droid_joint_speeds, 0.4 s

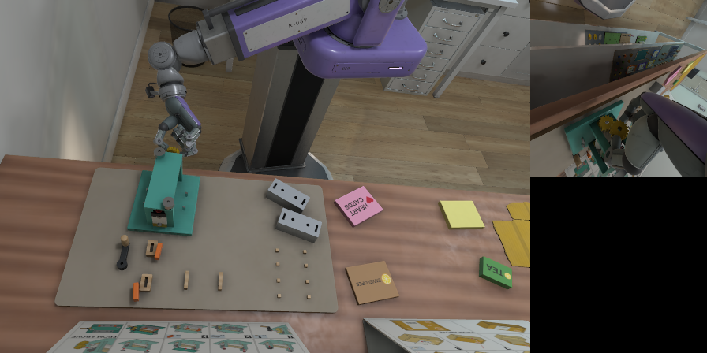R joints 87 67 42 59 -82 142, 272 -489 73, 84 -47 -27, 29 81 -50, 6, tips 18 28 104, 18 67 105, 7 32 69, -8 29 64, -17 31 56. Torso joints 697. Base. Camera 810 -515 766, -53 28 -81, 23 96 18

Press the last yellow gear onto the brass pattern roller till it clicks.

[-0.04, 0.00, 0.008, 0.01, 0.03, 0.02, 1.00, 0.000, 0.000, 0.000, 0.000, 0.000, 0.000, 0.000, 0.000, 0.000, 0.000, 0.000, 0.000, 0.000, 0.000, 0.000, 0.000, 0.000, 0.000, 0.000]
